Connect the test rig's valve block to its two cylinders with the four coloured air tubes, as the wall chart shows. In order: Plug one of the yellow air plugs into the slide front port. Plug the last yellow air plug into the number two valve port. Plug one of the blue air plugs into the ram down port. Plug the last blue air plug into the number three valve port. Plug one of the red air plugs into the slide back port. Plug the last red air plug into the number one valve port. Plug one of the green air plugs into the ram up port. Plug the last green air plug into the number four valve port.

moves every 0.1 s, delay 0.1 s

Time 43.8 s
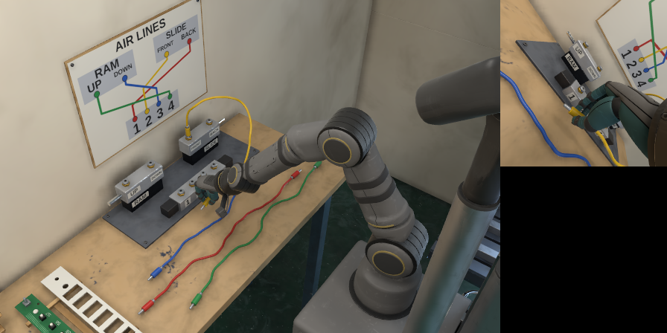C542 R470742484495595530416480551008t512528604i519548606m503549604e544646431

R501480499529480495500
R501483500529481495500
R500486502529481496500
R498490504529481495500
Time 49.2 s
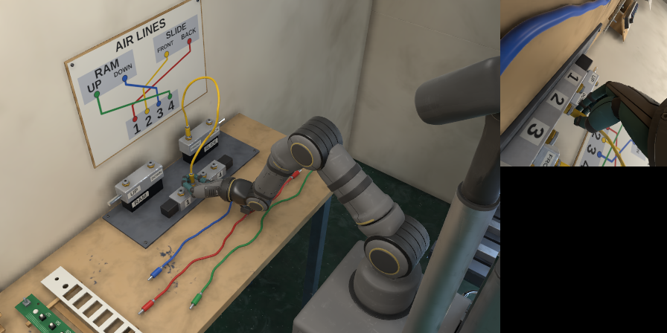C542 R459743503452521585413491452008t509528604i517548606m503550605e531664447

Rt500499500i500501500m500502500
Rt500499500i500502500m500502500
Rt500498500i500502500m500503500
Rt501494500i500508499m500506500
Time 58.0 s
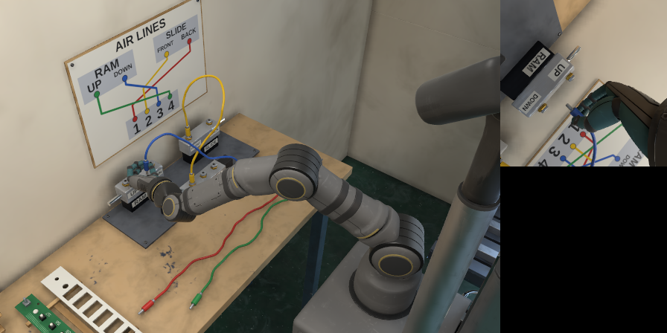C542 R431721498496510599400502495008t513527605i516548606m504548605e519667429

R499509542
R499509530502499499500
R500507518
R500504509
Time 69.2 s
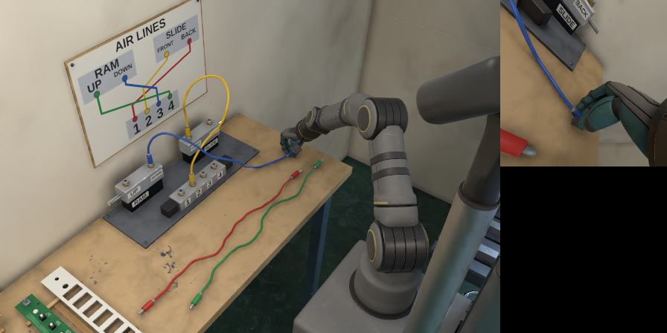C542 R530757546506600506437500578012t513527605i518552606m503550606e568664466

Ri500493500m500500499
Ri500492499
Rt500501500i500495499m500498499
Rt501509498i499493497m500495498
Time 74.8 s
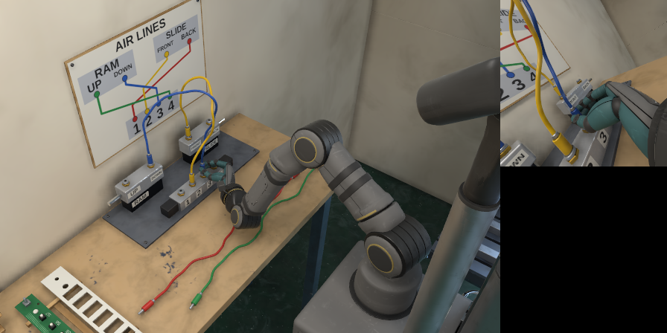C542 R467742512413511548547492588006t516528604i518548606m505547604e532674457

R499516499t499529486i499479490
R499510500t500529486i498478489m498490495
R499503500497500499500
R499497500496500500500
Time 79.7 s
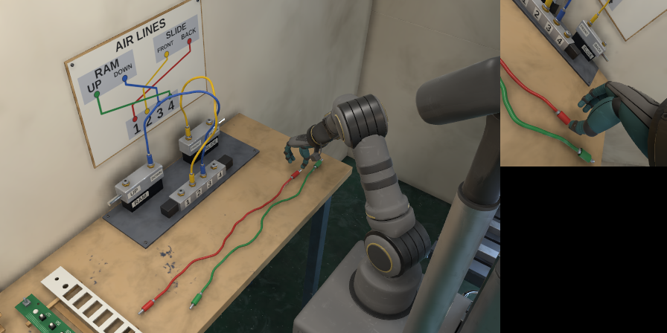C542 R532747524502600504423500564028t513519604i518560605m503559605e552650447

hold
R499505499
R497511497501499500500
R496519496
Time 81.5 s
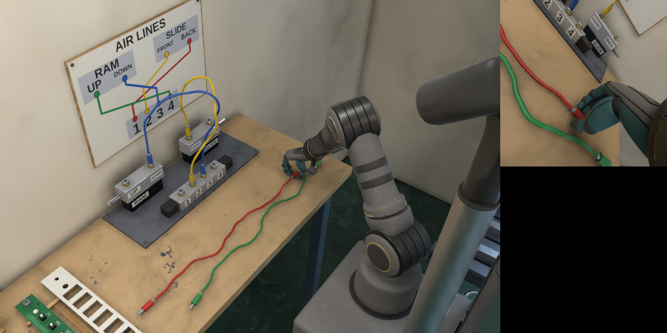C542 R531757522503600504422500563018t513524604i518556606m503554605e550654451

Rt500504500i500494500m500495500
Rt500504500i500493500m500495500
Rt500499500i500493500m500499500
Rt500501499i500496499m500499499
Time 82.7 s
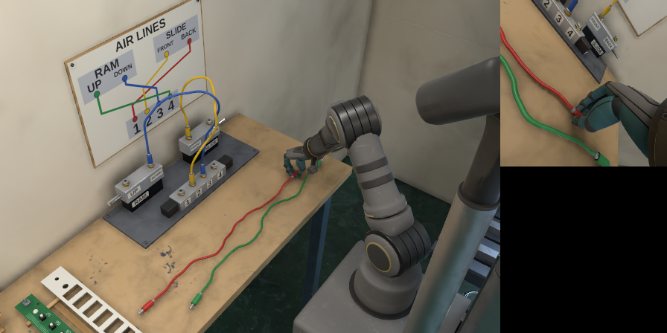C542 R530755522502600504422500563008t513528604i517549606m503549605e550653450

R487467513494509516500
R482466517492511521500
R479467520490514526500
R477468521489515528500
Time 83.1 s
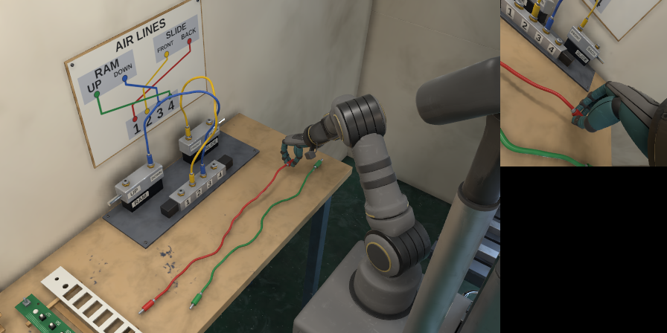C542 R525744526484599497430491571008t513528604i517549606m504549605e552652450

R476469522489515529500
R475471522489515529500
R475472522489515529500
R475475522489516530500
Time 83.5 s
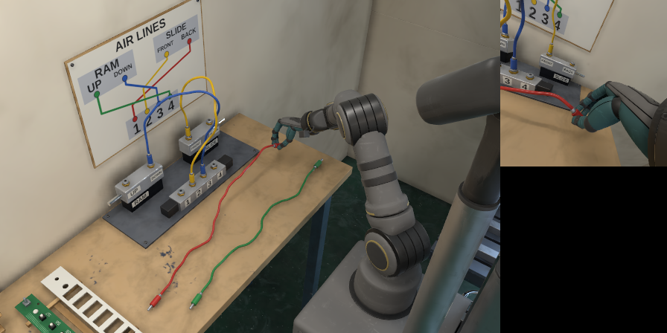C542 R516733533452587491449481584008t513528604i517549606m504549605e554654454

R475478521489516530500
R474482521489516530500
R473486521489516530500
R472489522489516530500
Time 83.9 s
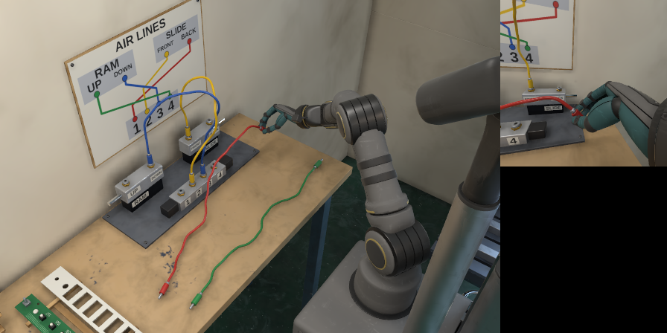C542 R506725540423564492473479594008t513528604i517549606m504549605e554658458

R472491522489516529500
R471492521489516529500
R469493520489516528500
R466495519490514525500
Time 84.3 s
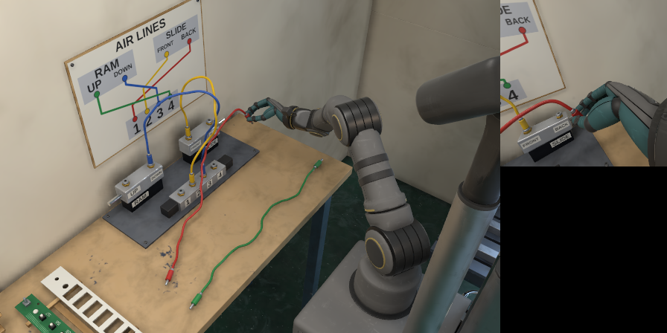C542 R496721548406534501496486599008t512528604i517548605m504549605e552664462

R461498517492512521500
R456501513494509516500
R451505510496506511500
R454508507498504506500
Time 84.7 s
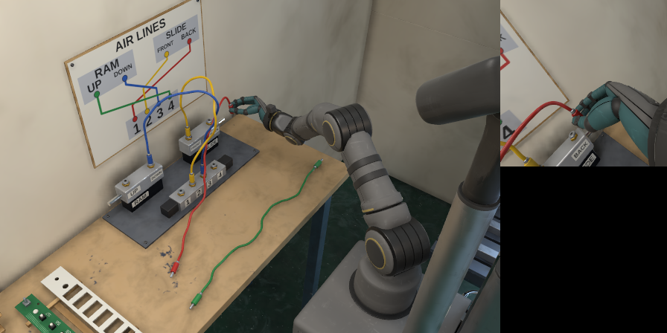C542 R483720554401511512512497599008t512528604i517548605m504549605e547671465

R461510505499502503500t504519493
R472509503
R484507502500501501500
R492504501
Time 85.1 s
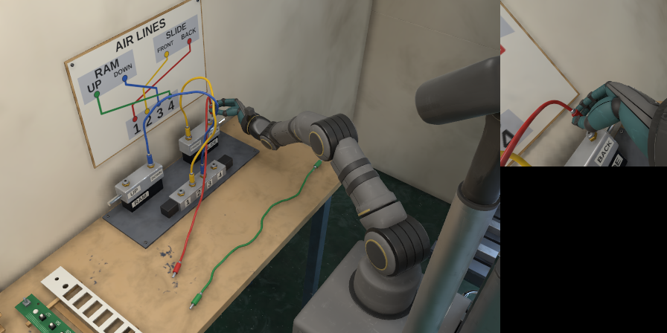C542 R470723556401507514514499599008t512528604i517548605m504549605e542678467

R497502500
hold
hold
hold
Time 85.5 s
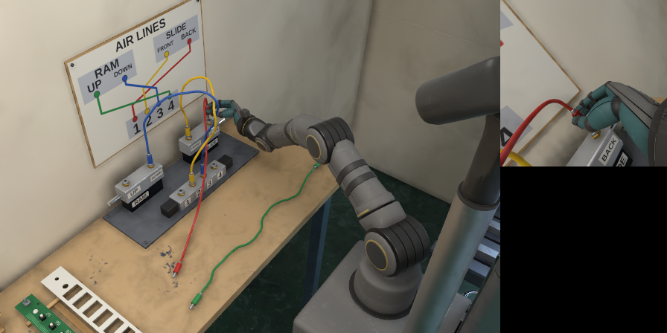C542 R469723556401506515515499599008t512528604i517548605m504549605e542679467

hold
R502501500497500501500
R503502500494500503500
R503504500494500503500
R502504500
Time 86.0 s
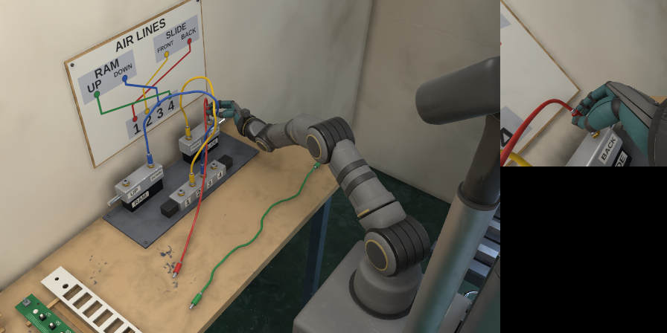C542 R470724556401505514515504599008t512528604i517548605m504549605e543679467

R501505501
R500505501
R500506500
R500506500
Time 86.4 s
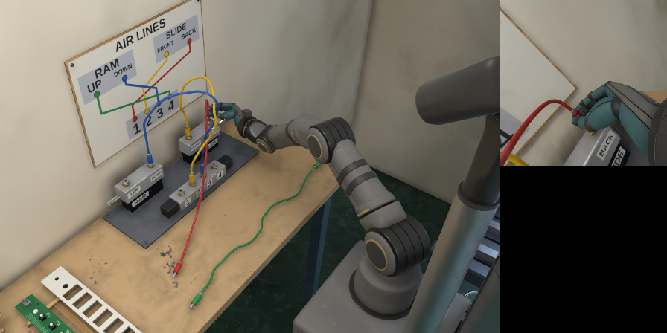C542 R470726556401504514515505599008t513528604i517548605m504549605e543680467

hold
R500504500
hold
hold
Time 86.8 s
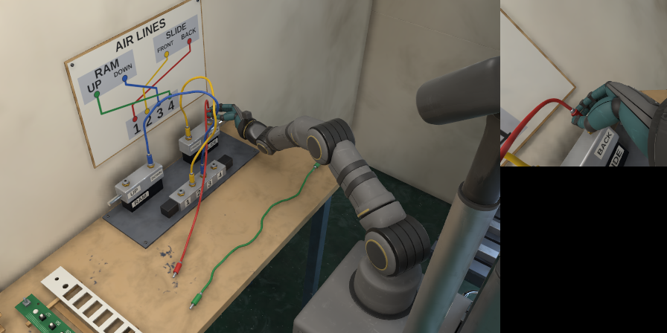C542 R470727556401504514515505599008t513528604i517548605m504549605e543681468

R500502500
hold
R500503500500500500500t505527488i499484493m500489495
R499506499502500499500t505530485i499481491m500488493
R499510499504500499500t505531484i500480490m500487493
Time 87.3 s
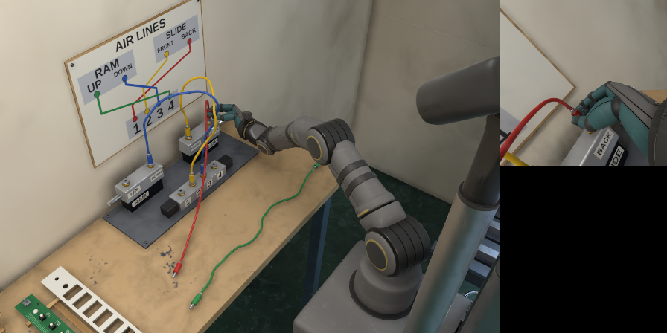C542 R470727556401504515515503599007t514529604i517548605m502549605e542681468

R499513499505500499500t505530485
R499515499505499499500m502488494
R499518499
R498518499
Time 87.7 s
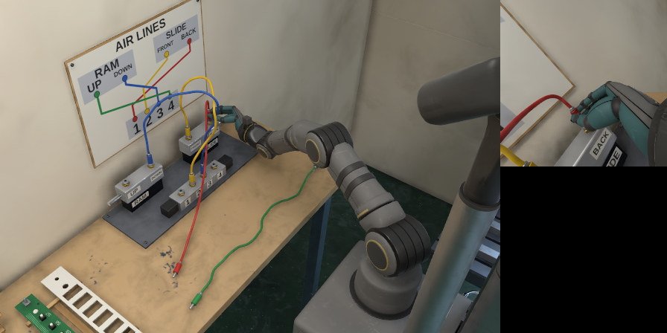C542 R470729556401503514514497599006t517529604i516548605m502548605e542685469

Rt499529485i500479490
R498509499497500498500t498529485i500478490m501490496
R498498499496500499500
R498494499495500499500
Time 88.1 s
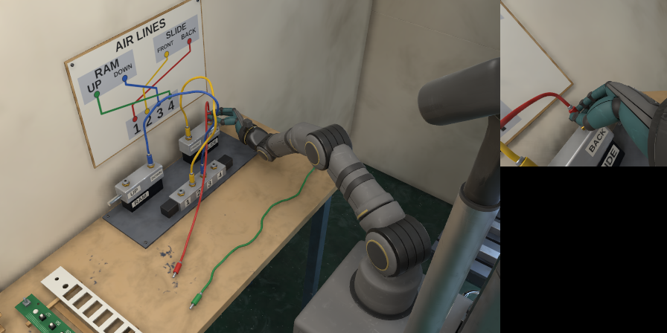C542 R470730556401504514514498599006t519529604i518548606m503548605e542685469

R498493499
hold
R498496499500500500500t501530485m501489494
hold
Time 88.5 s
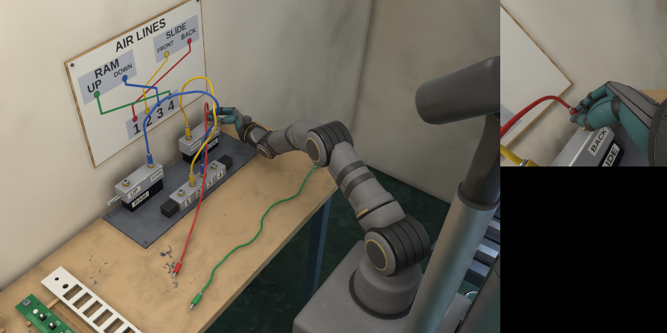C542 R470730556401505514514501599006t517529604i517548606m503548605e542683468

hold
R500499499500500500500
hold
hold
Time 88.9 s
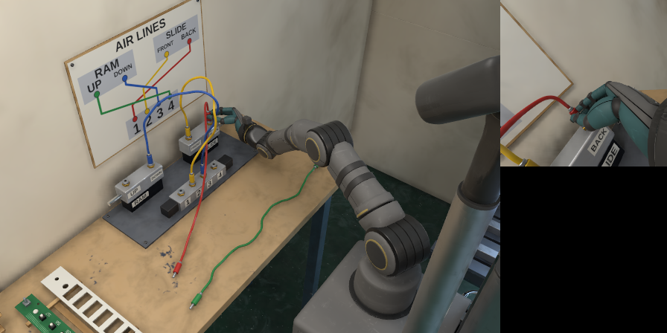C542 R470730556401505514515501599006t517529604i518548606m504548605e542683468

hold
R500499500t503530484i499479489m500488494
hold
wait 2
Rt503529485i500480490m502489494
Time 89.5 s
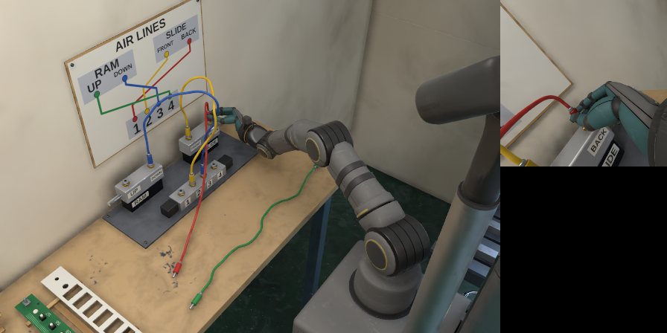C542 R470730556401505514514501599006t517529604i516548606m502548605e542683468

Rt501515495i500490496m501495498
Rt500499500i501500500m499500500
Ri500501500m500501500
Rt500499500i500501500m500501500
R500500499t500499500i499502500m500502500
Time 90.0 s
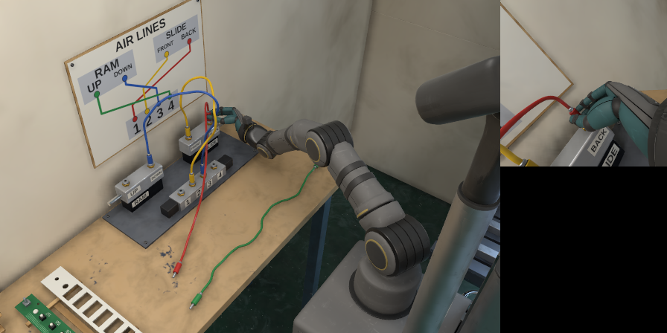C542 R470729556401505514514501599011t517526605i517550606m502550606e542683468

Rt500498500i500503500m500503500
Rt498494499i500507499m500507499
Rt497496500m501506500
Ri501503500m501504500
Rt497500500i501501500m501501500
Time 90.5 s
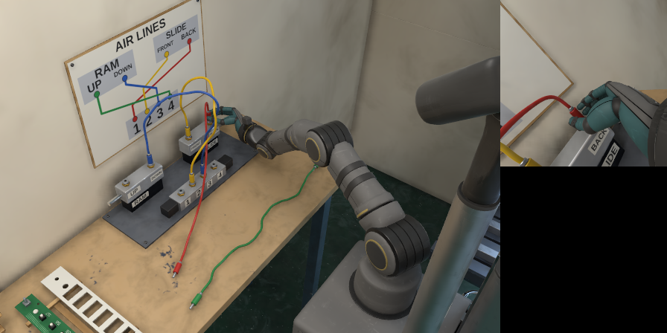C542 R470730556401505514514501599021t515522604i517556605m502556605e542683468

R504498500t498497500i501503500m501503500
R509496499
R521494496501499500500
R536493492
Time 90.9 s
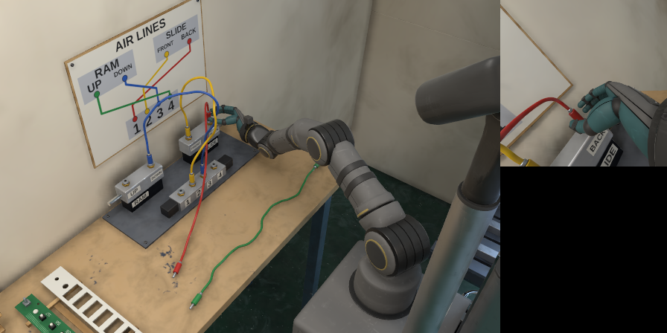C542 R473729556401505514514501599027t513520604i518559605m503559605e543681468

R551492485502497498500
R562490478503496496500
R564490468505493493500
R561490460507491491500
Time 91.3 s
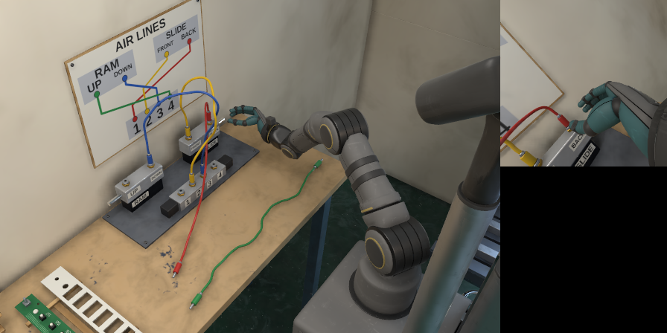C542 R492726549401509511511497599028t513519604i518560605m503560605e551669466

R548493450510488489500
R532496443514485487500
R513500435517483485500
R496503428520481483500
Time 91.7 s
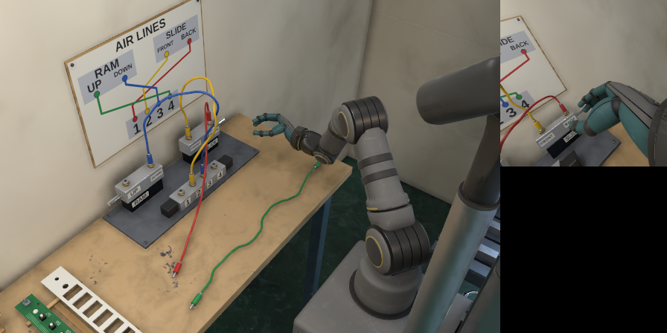C542 R504725528403525497492480598028t513519604i518560605m503560605e557659460

R485505424522481482500
R479506421523480482500e491479472
R477506422524480482500
R476507422523479482500
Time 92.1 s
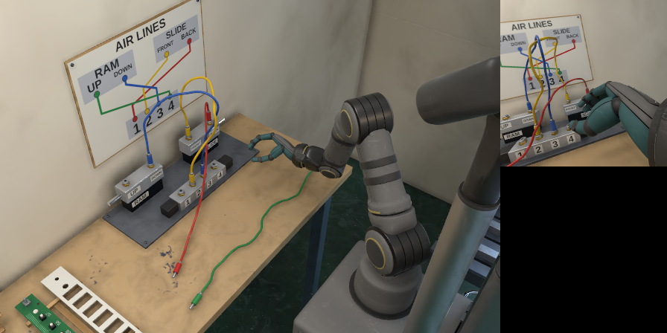C542 R498728501413547487466460585028t513519604i518560605m503560605e555651450

R472509425521480480500
R467511429519480478500
R461513435516480476500
R456515442514481474500
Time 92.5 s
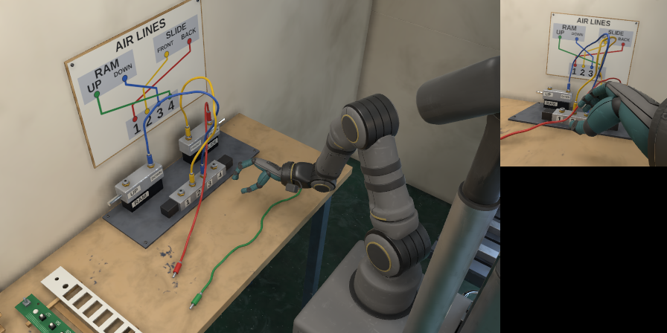C542 R489732480428567482441455567028t513519604i518560605m503560605e554645439

R451517446511482473500
R448518449510483472500
R447518449510483471500
R447519449510483471500
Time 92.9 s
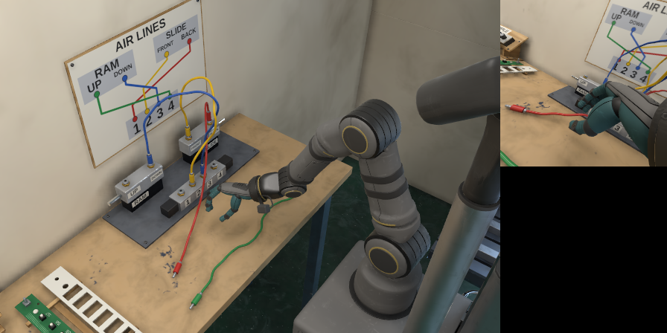C542 R471739460462590480414474545028t513519604i518560605m503560605e551643431

R454517456509485474500
R464513466507489480500
R473509476506492485500e483508500
R478507480505494489500e482508493
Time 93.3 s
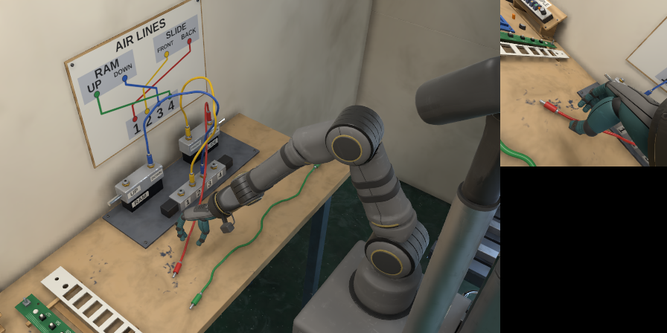C542 R460744449486598484406491532028t513519604i518560605m503560605e544646430

R481506483504495491500e479508485
R484505486503496492500e479507479
R489503491502497494500e485505483
hold
